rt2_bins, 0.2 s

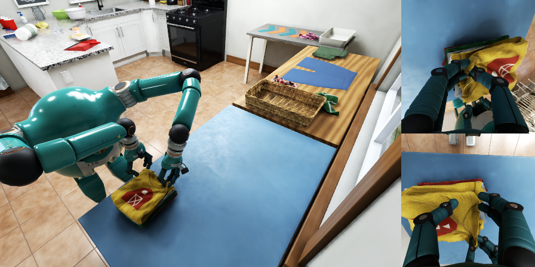R 354 81 892, 2 1 -100, -11 99 1, 36, tips 0 -27 145, 12 26 147, -12 26 146. L 486 111 886, -5 -38 -93, -6 -92 38, 0, tips 0 8 146, 12 -4 148, -12 -6 147. Base. Camera 924 -130 1574, -52 54 -66, 74 68 -3

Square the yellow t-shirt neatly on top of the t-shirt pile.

0 128 136 122 136 130 128 180 128 127 128 128 128 128 128 128 128 128 127 131 131 127 128 255 128 128 128 128 128 128 128 128 128 128 128 128
